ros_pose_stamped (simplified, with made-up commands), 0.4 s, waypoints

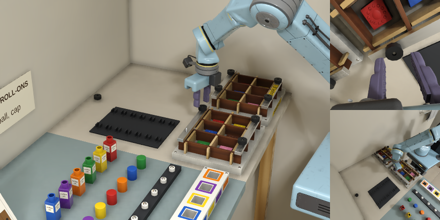R 522 51 96, 1 0 -100, 20 98 0, 34. Camera -123 1366 855, 45 -75 -48, -86 -52 1
pose: {position: {x: 0.5223, y: 0.0511, z: 0.0965}, orientation: {x: 0.099, y: 0.995, z: 0.002, w: 0.004}}
gripper: {position: 0.0338}

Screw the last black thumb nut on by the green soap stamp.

pose: {position: {x: 0.6817, y: 0.0548, z: 0.1195}, orientation: {x: 0.036, y: 0.985, z: 0.022, w: 0.167}}
